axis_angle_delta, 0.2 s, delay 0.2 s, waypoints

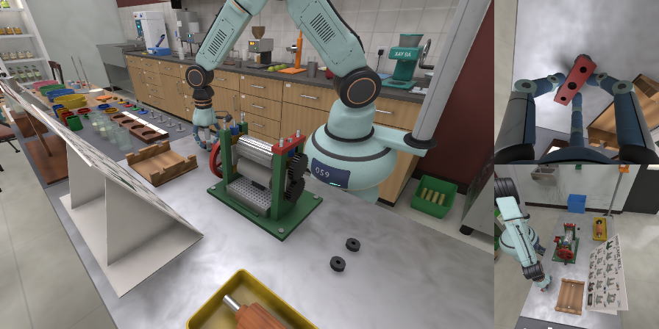R 283 -376 28, 0 1 -100, 100 -7 0, 34, tips 0 -28 147, 21 13 147, -19 12 147. Base. Camera 751 278 424, -61 -59 -52, -69 72 -1

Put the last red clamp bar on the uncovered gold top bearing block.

position: 0.0 0.0 0.0; rotation: -0.07 -0.02 1.00 0.8; gripper: 0.0; thumb: 0.0 1.6 -0.5; index: -1.8 -1.1 -0.8; middle: 1.6 -1.0 -0.9
base: 0.0 0.1 0.0
